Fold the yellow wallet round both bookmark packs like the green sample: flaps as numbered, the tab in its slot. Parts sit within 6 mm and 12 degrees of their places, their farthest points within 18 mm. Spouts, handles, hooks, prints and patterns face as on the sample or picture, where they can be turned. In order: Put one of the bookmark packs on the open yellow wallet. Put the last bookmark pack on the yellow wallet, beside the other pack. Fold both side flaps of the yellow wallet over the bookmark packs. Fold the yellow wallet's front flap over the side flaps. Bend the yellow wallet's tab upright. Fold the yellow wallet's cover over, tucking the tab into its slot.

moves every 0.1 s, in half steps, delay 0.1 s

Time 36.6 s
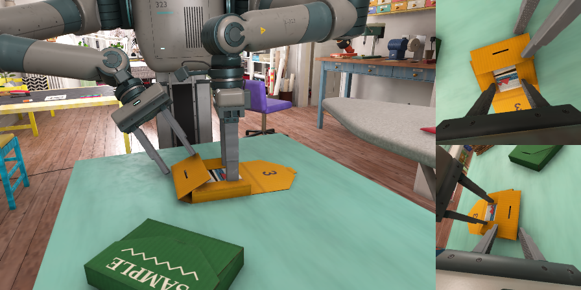C519 R477563405552578465415549480056e359493424 L503565396501600497491503600073e573488443

R514496510492500532490e583462454
R517498513493500530500e584468458
R519502513495500525492
R514502511496500521500
R512502510497500515494
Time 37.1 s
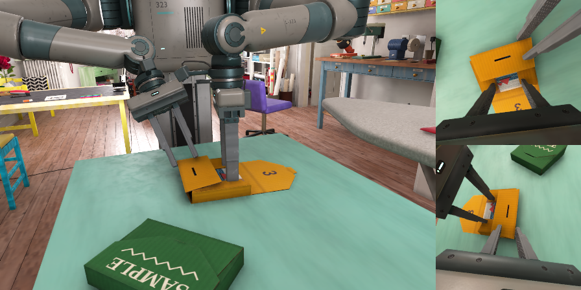C519 R479563406536585461407529479039e375487416 L503565396501600498491503600073e573488443

R506502509498500511500
R502502508
R499502506
hold
hold
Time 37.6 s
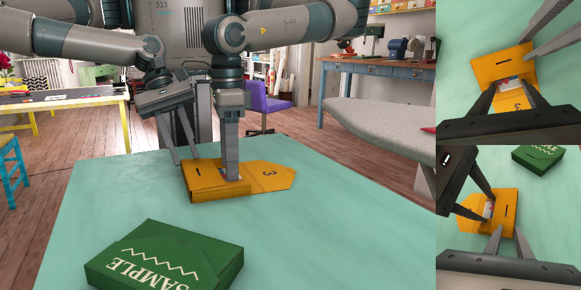C519 R480563407532586459405525479033e379486415 L503565396501600497491503600073e573488443

L502496502
L500488502498498500500
L497484507500490500500
L494486511504482501460
L492492512506482501460
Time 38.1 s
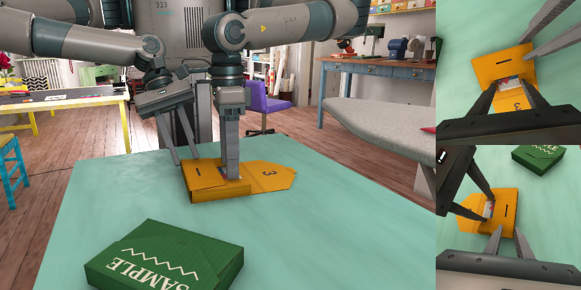C519 R480563407532586460406525479033e378486415 L503564396501600498487502599055e574487443

L496500509504488501465
L499506504
L501512504
Le496504499
L500506502500500500528
